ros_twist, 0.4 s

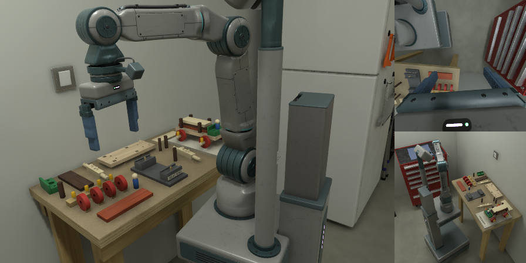R 199 361 346, 0 0 -100, 0 100 0, 110. Base. Camera -276 806 575, 48 -80 -35, -87 -50 -5

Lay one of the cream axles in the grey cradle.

twist: {linear: {x: -0.002, y: 0.001, z: 0.002}, angular: {x: 0.00, y: 0.00, z: 0.00}}
gripper: {position: 0.110}
cmd_vel: {linear: {x: 0.000, y: 0.000}, angular: {z: -0.339}}
